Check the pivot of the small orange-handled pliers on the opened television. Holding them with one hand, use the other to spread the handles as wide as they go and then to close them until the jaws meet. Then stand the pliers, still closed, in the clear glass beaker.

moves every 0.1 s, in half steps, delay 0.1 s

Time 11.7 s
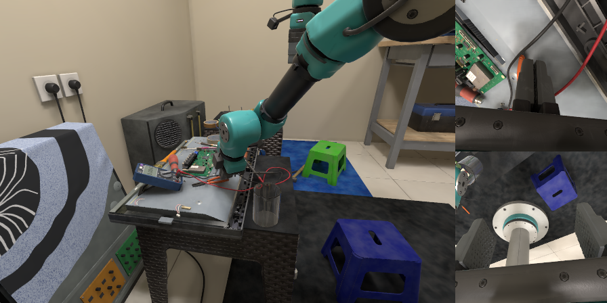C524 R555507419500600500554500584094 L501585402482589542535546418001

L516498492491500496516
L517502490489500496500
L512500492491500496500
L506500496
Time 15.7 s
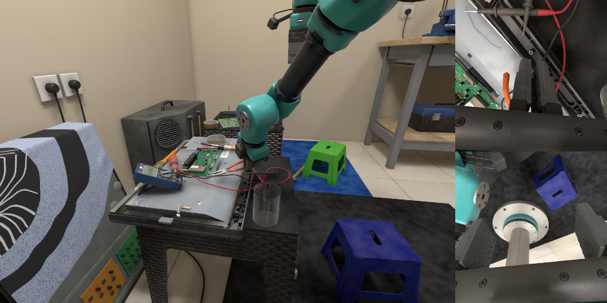C524 R555507418500600500554500584094 L520580407498592540541537417005

hold
R498502499497500501460 L502488501
R494506498495502502460 L504474501
R491512496491504505460 L508454501501500498500
R487516495486508507460 L512440498500502494500
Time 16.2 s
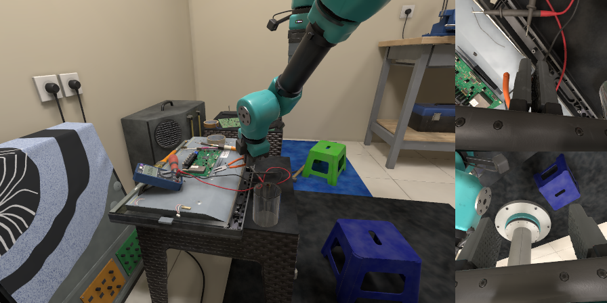C524 R554508418499600497555503584076 L521576407498592540541537417005

R480522492483510510460 L514430493501506487500
R473528491478512513468 L518430483503508482500
R470532488475512514500 L522438477503512477500
R469530485477512514500 L528448473504514474500
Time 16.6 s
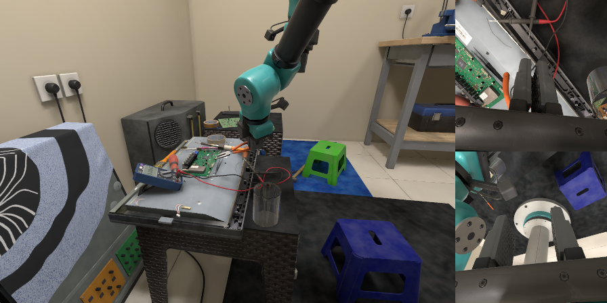C524 R550513416490598483561520577040 L524562405509591542541535416005

R466532482479510515500 L531450472508514469500
R467530480480510513500 L533450472511514468500
R468530478480510511500 L534448475513514468500
R470530479480510511500 L535446473513514468500
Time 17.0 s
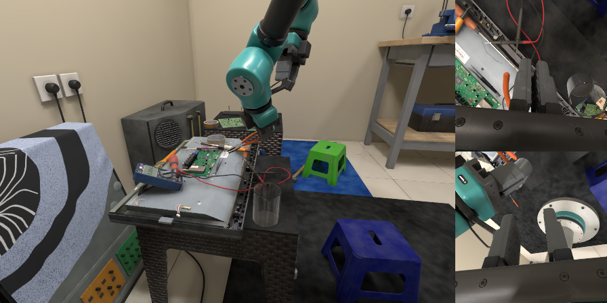C524 R543520412479593469564537567030 L531551399532584545539532414005

R469530481480508511500 L536448469515516469500
R469530481482508512500 L538452470514516471500
R471528480482510512500 L535454471514514471500
R476526484482508512500 L532456474513512473500
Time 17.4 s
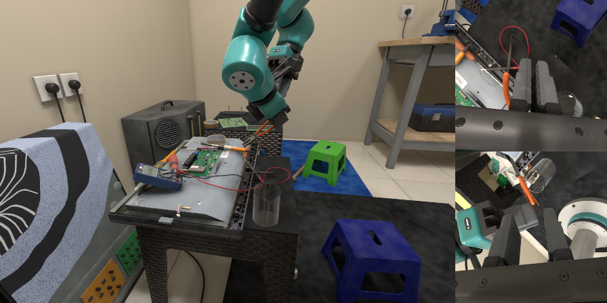C524 R536527407468585458564552557030 L540540393553570548537532413005

R481520488487506510500 L523466479510508480500
R489512491493504506500 L515478484508506486500
R493504495497502503500 L507488492
hold
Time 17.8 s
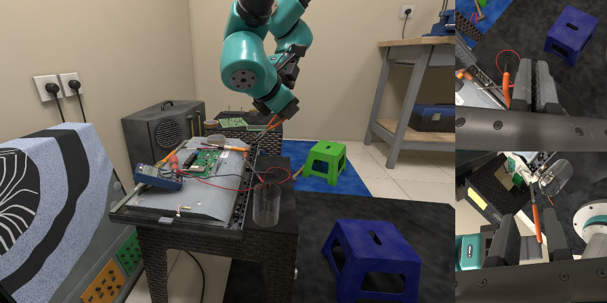C524 R532530405462579453563560550030 L544533389564559549536533413005

L500500500
hold
hold
hold
R501508492
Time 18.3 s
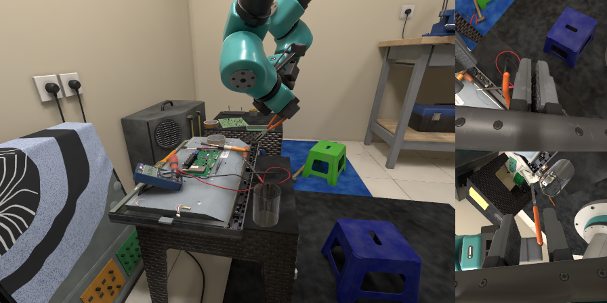C524 R532530405462579452563560549030 L544533389565558549536533413005

R500516483498498499500
R498524473496498499500
R498528467497498497500
R498524469
